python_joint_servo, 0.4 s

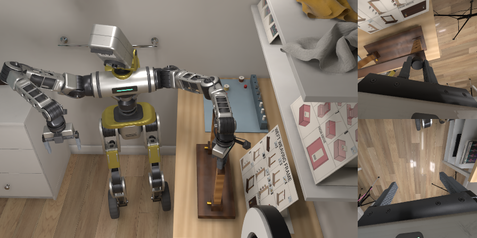R joints -24 129 35 113 -55 81 -140, 376 -275 330, 0 0 -100, 0 100 0, 110. L joints 114 33 -112 44 -70 99 56, 573 352 340, 0 1 -100, 75 -66 0, 29. Torso joints 446. Base. Camera 1449 25 1437, -72 13 -68, 17 99 0
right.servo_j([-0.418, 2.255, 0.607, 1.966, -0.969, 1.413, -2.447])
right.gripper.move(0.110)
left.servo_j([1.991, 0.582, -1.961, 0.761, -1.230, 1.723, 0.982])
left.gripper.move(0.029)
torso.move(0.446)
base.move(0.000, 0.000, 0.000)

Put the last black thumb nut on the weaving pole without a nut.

left.servo_j([1.986, 0.586, -1.961, 0.764, -1.231, 1.717, 0.981])
left.gripper.move(0.019)
